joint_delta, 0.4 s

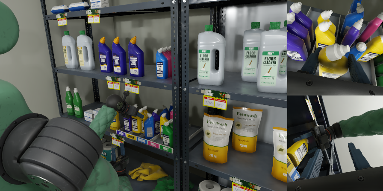R joints 29 1 -47 59 21 102 37, 744 59 -1, 0 0 100, -97 26 0, 55. L joints 31 -2 -21 106 2 -83 9, 885 -5 143, 77 -21 -60, -26 -97 0, 54. Torso joints 693. Base. Camera -236 -583 642, 86 41 -29, 41 -91 -6

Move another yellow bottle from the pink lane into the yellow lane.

L502504504492504512497490 B500500500
